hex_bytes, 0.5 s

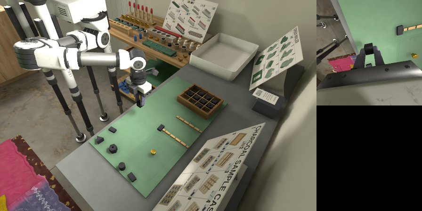R -76 607 604, -1 100 0, 75 1 -66, 25. Base. Camera 1526, 1 72 69, 100 -2 0

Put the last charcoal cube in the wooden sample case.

D3AA5A7F77FC801838CC5800800800
